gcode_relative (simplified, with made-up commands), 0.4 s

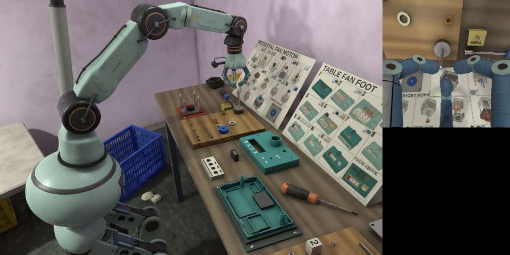R 579 134 146, 0 0 -100, 50 87 0, 25, tips 0 -20 133, 18 10 133, -18 11 133. Base. Camera 111 -935 633, 20 84 -50, 95 -28 -9

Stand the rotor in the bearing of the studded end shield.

G91 G1 X8.6 Y-7.2 Z-0.6 A0.0 B0.0 C0.0 S24.8
